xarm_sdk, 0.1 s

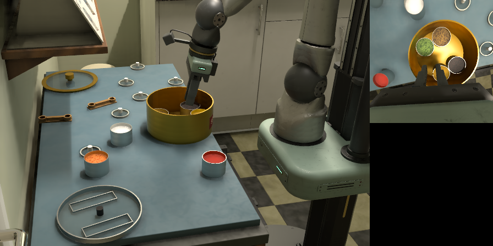R 383 39 943, 20 -3 -98, -15 -99 0, 20. Base. Camera 638 1080 1452, -20 -86 -48, -98 22 2
arm.set_servo_cartesian([382.5, 39.4, 943.1, 179.8, -12.0, -8.5])
arm.set_gripper_position(157)
base.move(0.0, 0.0, 0.0)

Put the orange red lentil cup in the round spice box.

arm.set_servo_cartesian([427.3, 62.2, 953.6, 180.0, -14.6, -0.2])
